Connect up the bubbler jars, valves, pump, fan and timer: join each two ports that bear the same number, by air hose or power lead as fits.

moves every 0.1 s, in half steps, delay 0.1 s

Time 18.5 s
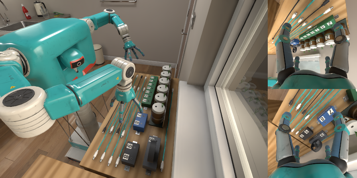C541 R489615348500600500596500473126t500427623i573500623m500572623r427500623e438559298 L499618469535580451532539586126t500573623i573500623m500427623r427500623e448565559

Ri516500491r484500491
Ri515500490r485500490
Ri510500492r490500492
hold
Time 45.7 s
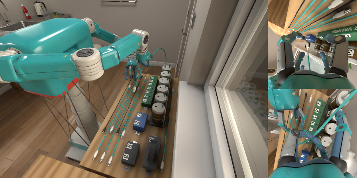C541 R515605424516593534575511435001t500493612i576500621m500507612r415500618e459559352 L494637432501563422531573560072t500543623i543500623m500457623r457500623e459610536

L485504484492508498500
L493498494
hold
hold
hold
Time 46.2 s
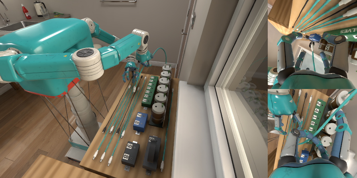C541 R515605424516593534575511435001t500493612i576500621m500507612r415500618e459559352 L492637429499560420534575556072t500543623i543500623m500457623r457500623e458612535

L502498492t500492500i492500500m500508500r508500500
L504498482t500488500i488500500m500512500r512500500
L507496471500500502500t500488500i488500500m500512500r512500500
L509496461499500504500t500497500i497500500m500502500r503500500
L513498454t500493498i489500497m500510497r511500497
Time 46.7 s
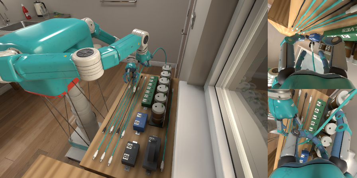C541 R515605425516593534575511435001t500493612i576500621m500507612r415500618e459559352 L494637425498560420533576556050t500531623i532500623m500468623r468500623e462614529

L513498452498498502500t500496500i497500500m500503500r504500500
L511496451i496500500m500504500r504500500
L511496453500500502500t500495498i493500498m500507498r508500498
L510498455t500485494i479500492m500521492r521500491
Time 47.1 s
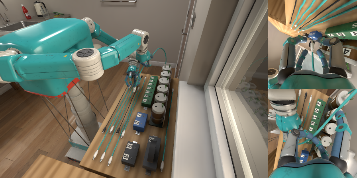C541 R515605425516593534575511435001t500493612i576500621m500507612r415500618e459559352 L497637414498559419532577555041t500527623i527500623m500472622r473500623e467616520

L509498459t500497499i497500499m500503499r504500499
L507496471t500505503i507500503m500493503r492500503
L504496480t500509504r487500505
hold
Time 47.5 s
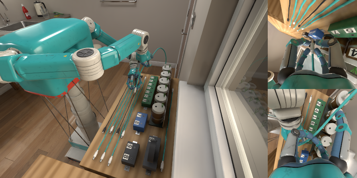C541 R515605424516593534575511435001t500493612i576500621m500507612r415500618e459559352 L499637406497559419531577556033t500524622i522500622m500477622r478500622e470617513

Lr497500501
hold
hold
L498498500
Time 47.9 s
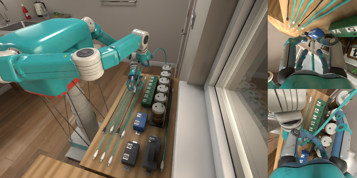C541 R515605425516593534575511435001t500493612i576500621m500507612r415500618e459559352 L499637406497559419531577556040t500527623i526500623m500473623r473500623e470617513

hold
hold
hold
hold
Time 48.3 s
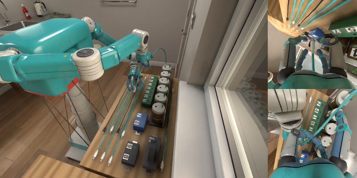C541 R515605424516593534575511435001t500493612i576500621m500507612r415500618e459559352 L499637406497559419531577556040t500527623i526500623m500473623r473500623e470617513

L500496498t500494500i495500500m500504500r505500500
L503496497
Lt500494500m500504500r505500500
Lt500494500i495500500m500504500r505500500
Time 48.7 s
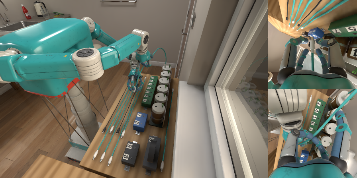C541 R515605424516593534575511435001t500493612i576500621m500507612r415500618e459559352 L500637405497559419531577556031t500521623i522500623m500476623r478500623e470617512

Lt500494500i495500500m500504500r505500500
Lt500494500i495500500m500504500r505500500
Lt500494500i495500500m500505500r506500500
Lt500494500i495500500m500505500r506500500
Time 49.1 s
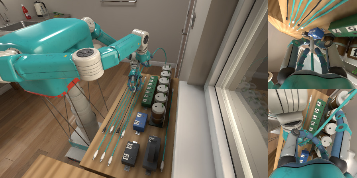C541 R515605424516593534575511435001t500493612i576500621m500507612r415500618e459559352 L500637405497559419531577556019t500514624i517500623m500481623r483500623e470617512

Lt500494500i495500500m500505500r506500500
Lt500494500i495500500m500505500r506500500
Lt500497500i495500500m500503500r506500500
Lt500497499i498500499m500502499r503500499
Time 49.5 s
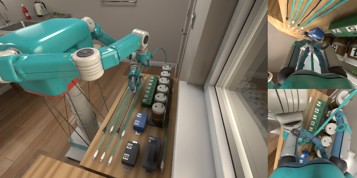C541 R515605424516593534575511435001t500493612i576500621m500507612r415500618e459559352 L500637405497559419531577556011t500509625i513500624m500484624r488500624e470617512

Lt500489493i486500492m500514492r514500491
Lt500482487i476500483m500525484r524500482
Lt500478483i470500477m500531477r530500476
Lt500480485r528500478
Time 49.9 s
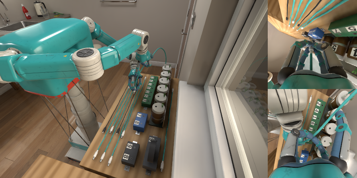C541 R515605425516593535575511435001t500493612i576500621m500507612r415500618e459559352 L500637405497559419531577556007t500506622i511500622m500485623r491500622e470617512

Lt500481486i472500479m500531477r527500479
Rm500488491
Rt500503496i505500498m500494494r497500498
Rt500494498i511500494m500504497r496500497
Rt500488499i517500490m500512499r491500493
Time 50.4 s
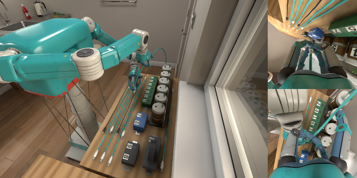C541 R515605424516593534575511435002t500491611i581500619m500507611r413500616e459559352 L500637405497559419531577556007t500506622i510500622m500485623r491500622e470617512

Rt500488500i514500490m500513500
Rt500493501i510500492
hold
Rr497500497
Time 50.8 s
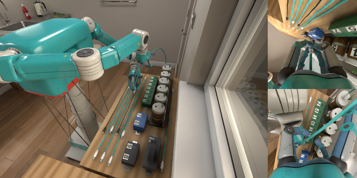C541 R515605424516593534575511435025t500480611i594500610m500519610r407500611e459559352 L500637405497559419531577556007t500506622i510500622m500485623r491500622e470617512

Rm500500501
R498496498r497500497 L500498502t500481487i472499479m500532477r527499479
R497494495 L501498504502498498500i472499479r527499479
R493488486 L503496513506492499500i472498479r527498479
R487482475 L507496522508488500500i472498480r527498480
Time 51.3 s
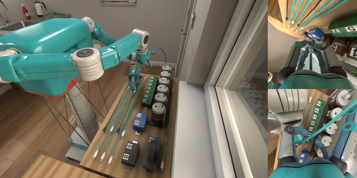C541 R515604424516593534575511435026t500480611i596500608m500520611r406500611e459559350 L500637406499560420531576557007t500506622i510500622m500485623r491500622e470616513

R476480460496496499500e496484452 L513496534514484501500i472498479r527498479e498496508
R464484449494494501500e493482441 L517494545518478502500i472498479r527498480e500488520
R452492438490492500500e489486430 L519496551520474502500i473498479r527498480
R444502432488488499500e486492425 L522496556522472501500i473498479r527498480
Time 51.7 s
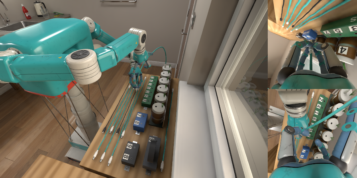C541 R509601414515594532577509437026t500480611i596500608m500520611r406500611e458555337 L503637414509569428521570569007t500506622i510500622m500485623r491500622e470614518

R438510429486486499500e480492426 L522496558524472501500i473498479r527498480e503490513
R432518427484486500500 L522496558526470504500i473498479r527498480e510484519
R430520427484486500500 L524494559524470503500i473498479m500532476r527498480e513476517
R430520429484484500500 L526492559524472501500i473498479r527498480
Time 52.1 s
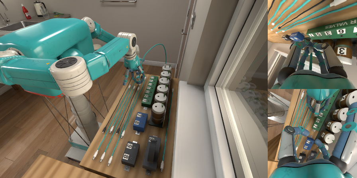C541 R495605398513597522583502444026t500480611i596500608m500520611r406500611e453554321 L509637427521580444504556583007t500506622i510500622m500485623r491500622e472610522

R430522429484484500500 L524496557524472501500i473497479r527497480
R432522429484486500500 L524496557524470501500i473497479r527497480
R432522429484486500500 L525496553524472501500i473497479r527497480
R432522427482484498500 L526498547522474501500t500482487i473497479r527497480
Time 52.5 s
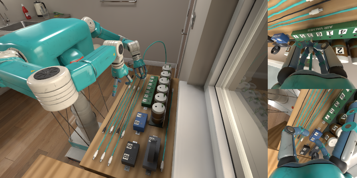C541 R480610382512599512589495454026t500480611i596500608m500520611r406500611e446553308 L515637440530589465484541590007t500506622i510500622m500485623r491500622e474605524

R432520429482484498500 L531502536520478502500i473497479r527497480
R435520434484486500500e462492452 L536506522516482502500i473497479r527497480
R445518443487490501500e465488463 L542514505510488502500i473497479r527497480
R455514453490492500500e470492471 L545518492506492501500i473497479r527497480
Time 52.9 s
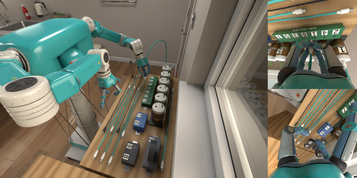C541 R466615367512599501593490465026t500480611i596500608m500520611r406500611e437552298 L522638447533593482470529591007t500506622i510500622m500485623r491500622e478603520

R466508468492492500500e480500481 L542524487504496499500i472497479r527497480
R478504479494494501500 L536524486502498498500i472497479r527497480
R490500490 L527524488i472497479r527497480
L518522492i472497479r527497480
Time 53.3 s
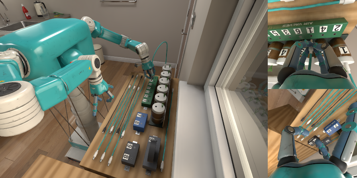C541 R460618361512599497595488470026t500480611i596500608m500520611r406500611e434552295 L531644444533593485467526591007t500506622i510500622m500485623r491500622e480605514

L510518494i472497479r526497480
L505510497i472497479r526496480
R498498502 L502504500i472496478m500532475r526496480
Li472496478r526496480
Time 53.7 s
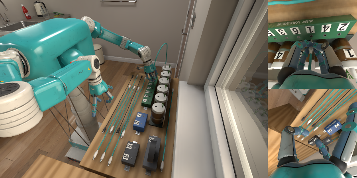C541 R460618361512599497595488470026t500480611i596500608m500520611r406500611e434552295 L534648443533593485467526591007t500506622i510500622m500485623r491500622e480605513

Lt500482488i472496479m500532476r526496480
Li472496478r526496480
Li472496478r526496480
L498500500502500502500i472496478r526496480
L498506500503500505500i472496478r526496480
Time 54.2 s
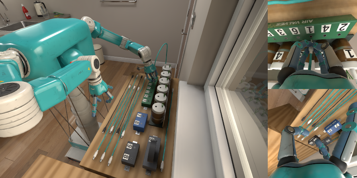C541 R460618361512599497595488470026t500480611i596500608m500520611r406500611e434552295 L534648443532593486467526591007t500506622i510500622m500486622r491500622e480606512

L498510498503500505500i472496478r526496480
L498512498503500505500i472496478r526496480
L496512499i472496478r526496480
L498510500i472496478r526496480
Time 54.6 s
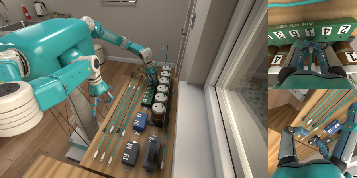C541 R460618361512599497595488470026t500480611i596500608m500520611r406500611e434552295 L533651443529595487466523591007t500506622i510500622m500486622r491500622e481606511

L498508502i472496478r526496480
L498506502i472496478r526496480
Lt500483488i472496479r526496481
Li472496479r526496481
